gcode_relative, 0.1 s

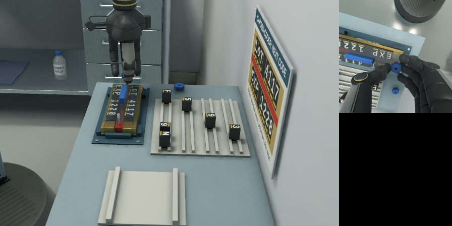R 556 283 75, 0 0 -100, -78 63 0, 22, tips 0 -22 175, 30 17 177, 0 23 178, -30 17 177. Base. Camera 1296 -446 572, -54 66 -52, 77 64 2

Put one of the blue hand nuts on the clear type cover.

G91 G1 X0.0 Y0.0 Z0.0 A0.0 B-0.1 C-9.2 S6.3
